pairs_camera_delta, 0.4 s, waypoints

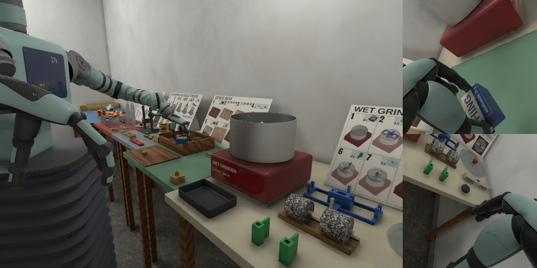R -157 48 247, 2 97 25, 99 -4 10, 81, tips 13 -10 103, 18 89 104, 3 90 105. L -88 18 978, 12 97 21, -96 6 28, 29, tips 13 -11 104, 12 -68 105, 5 -37 53. Base. Camera 364, -2 -97 -24

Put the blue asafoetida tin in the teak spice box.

R: position x=+0 y=+0 z=+0 rotation rx=+0.0 ry=+0.0 rz=-0.1 | L: position x=+1 y=-20 z=+80 rotation rx=+0.1 ry=+24.1 rz=+5.5 grip=-15 thumb thumb_x=+1 thumb_y=-17 thumb_z=-3 index index_x=+1 index_y=+18 index_z=-3 middle middle_x=+0 middle_y=+0 middle_z=+0 | base forward=+0 left=+0 turn_left=+0.0
